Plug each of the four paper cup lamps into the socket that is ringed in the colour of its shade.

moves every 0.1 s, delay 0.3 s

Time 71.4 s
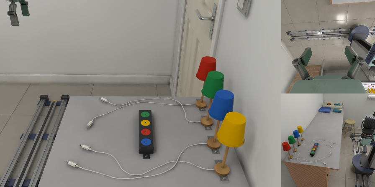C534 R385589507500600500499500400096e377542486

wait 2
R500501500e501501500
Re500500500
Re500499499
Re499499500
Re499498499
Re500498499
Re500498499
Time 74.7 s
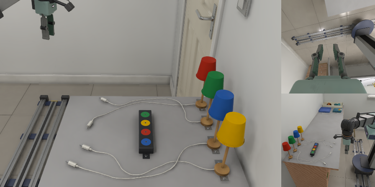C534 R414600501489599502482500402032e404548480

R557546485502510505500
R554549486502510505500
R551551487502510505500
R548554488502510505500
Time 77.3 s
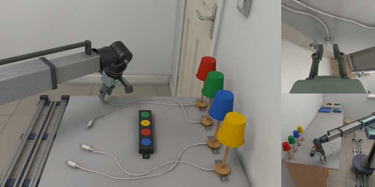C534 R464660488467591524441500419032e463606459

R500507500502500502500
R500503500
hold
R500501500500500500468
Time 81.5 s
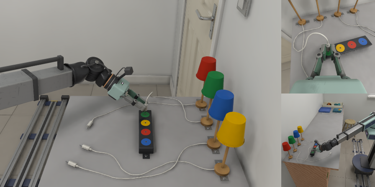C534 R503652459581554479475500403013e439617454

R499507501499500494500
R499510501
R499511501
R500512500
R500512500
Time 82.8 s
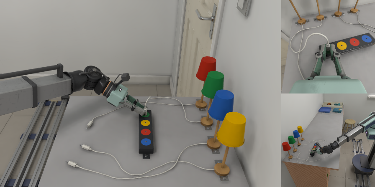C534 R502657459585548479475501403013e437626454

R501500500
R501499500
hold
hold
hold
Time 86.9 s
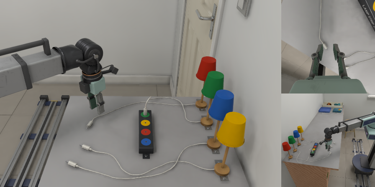C534 R460650451502600502574500433032e440593434

R492515500484482509500
R495511501485483507500
R497507501486485506500
R499504501490489504500
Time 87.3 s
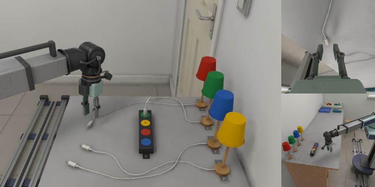C534 R455655450491599485587500450032e441598442

R499503501494493503500
hold
hold
hold
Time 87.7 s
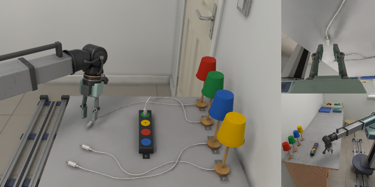C534 R453658450489594469594500466032e442603451

hold
R501504501493500502500
R501509502487499504500
R502513503483499505500
R502515503484499505500
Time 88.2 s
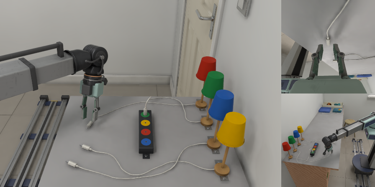C534 R453659450488593466595500468032e442604452

R501514502489499503500
R500512501
hold
hold
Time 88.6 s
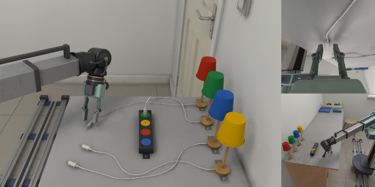C534 R454662451485587453595500469032e445610460

hold
R500501500500500500468
hold
hold
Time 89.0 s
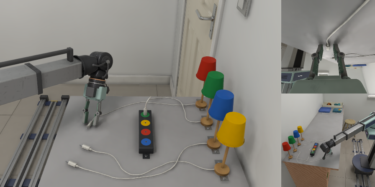C534 R454665451484584448595500470032e445614463

hold
hold
hold
hold
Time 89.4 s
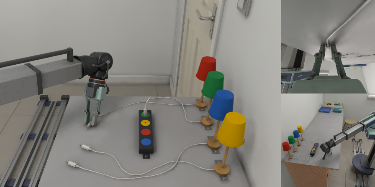C534 R453665451484584448595500470013e445614463

hold
R503494499504503499500
R505488498509506497500
R510478495514510495500
R513472494517512493500
R519468492519513491500
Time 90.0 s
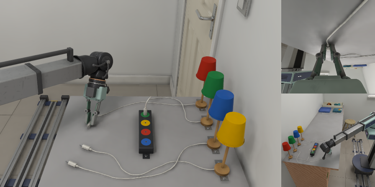C534 R454664451484585450595500469013e445614463

R523468491519514490500
R527469490520514490500
R529472489519514489500
R531475489519513488500
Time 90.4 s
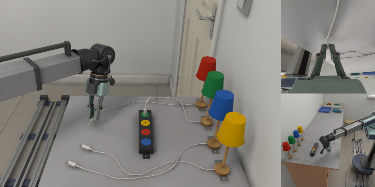C534 R458656449485594468590499457013e448603453

R532477488518513487500
R533481488517513487500
R533483488517514486500
R534486488517514486500
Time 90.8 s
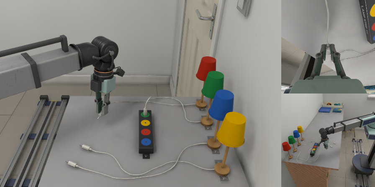C534 R467647446493599490583500444013e451592438

R533488488516514485500
R533491487515513484500
R533493488515513484500
R532496488514513483500
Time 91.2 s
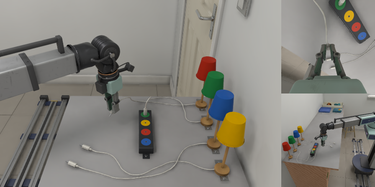C534 R478642442508599509573500432013e453587425

R532498488514514482500
R531502488513514482500
R530504488513514481500
R529509490512513481500
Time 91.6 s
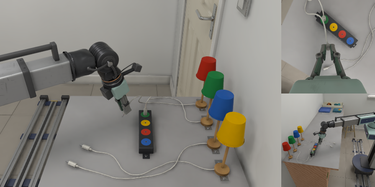C534 R488640439527594522563500422013e452587415

R527513490511513481500
R523518491510514480500
R518520492509514480500
R510521494508514480500
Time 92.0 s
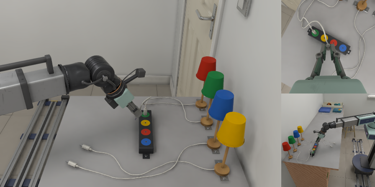C534 R498642435548583529550500414013e449593408

R504520497507513481500
R499516498506511483500
R497512500505508486500
R497507501503505491500
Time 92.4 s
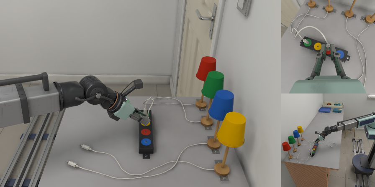C534 R504648433569567527536500407013e444605405

R498504500502503495500
R499502500
hold
hold
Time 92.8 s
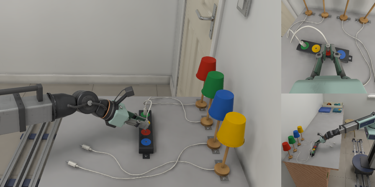C534 R503652433580555524528500404013e437615406

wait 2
R499503501500500499500
R499506501
R499509501499500499500
R499511500
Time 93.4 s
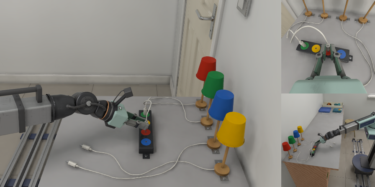C534 R503652433581554523527500404013e436617407

R500512500
R500513500
R500514500
R500515500
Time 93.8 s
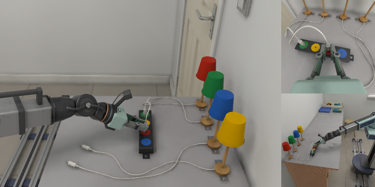C534 R503655433581553523527500404013e435619407

hold
hold
hold
hold
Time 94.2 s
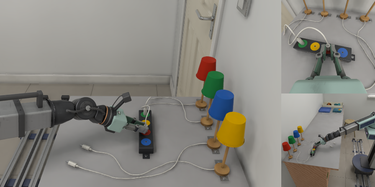C534 R502657433582552523528499404013e435622407

R500504500
R500500500
R500499500
hold
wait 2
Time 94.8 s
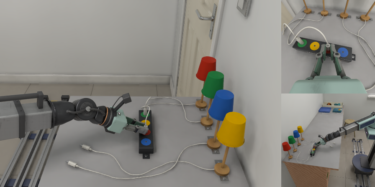C534 R502657433582552523527499404013e435622407

R500499500500500500519
hold
hold
hold
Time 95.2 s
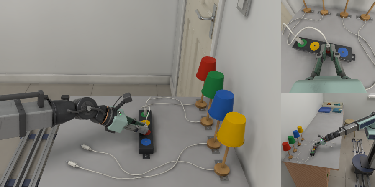C534 R503657433581554523527499404013e435622407

hold
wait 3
R497496499499503505500
R492491498498506510500
R483484495497509516500
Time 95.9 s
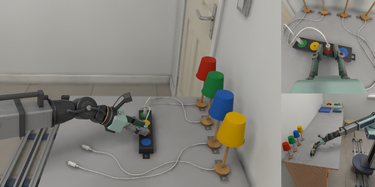C534 R503657433581554523527499404032e435621407

R474479492496510520500
R466477487496511523500
R460478482496512524500
R456481479497513524500
